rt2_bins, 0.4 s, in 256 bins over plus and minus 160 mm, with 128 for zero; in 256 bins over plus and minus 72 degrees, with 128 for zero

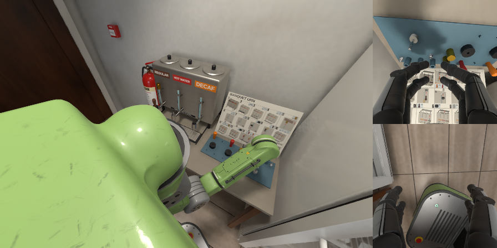R 224 -234 436, -3 -15 -99, -89 -45 9, 126, tips 18 -74 147, 18 74 147, -18 74 147, -18 -74 147. L 565 208 881, 43 22 -87, -46 89 0, 22, tips 18 19 146, 18 -19 147, -18 -19 146, -18 19 146. Base. Head 58 46. Camera 74 69 1501, 37 59 -72, 85 -53 0

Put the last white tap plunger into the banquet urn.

0 128 128 128 128 128 128 0 128 128 128 128 128 128 128 128 128 128 128 128 143 91 120 129 127 128 211 128 128 128 128 128 128 128 128 128 128 128 128 128 128 128 128 128
